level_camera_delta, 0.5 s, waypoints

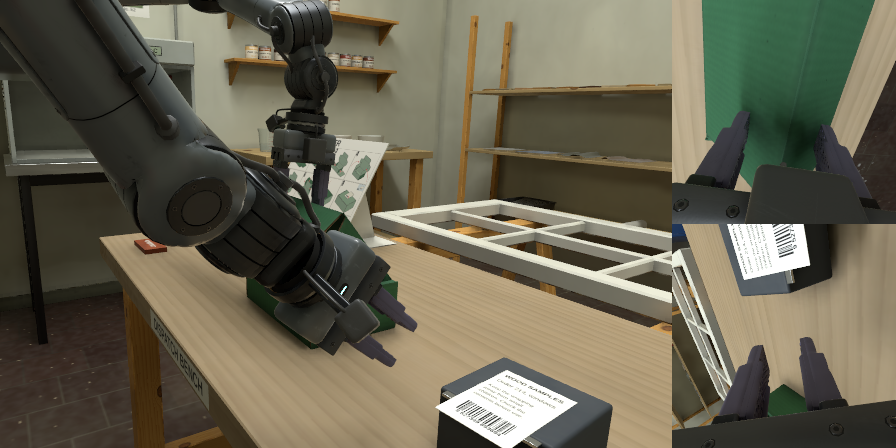R 60 221 473, 62 65 44, -54 76 -37, 30. L -60 156 833, -9 99 -5, -85 -10 -52, 62. Camera 339, 0 22 98, 100 -2 0

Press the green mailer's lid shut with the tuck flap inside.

R519512392507495491500 L489558493520500468500
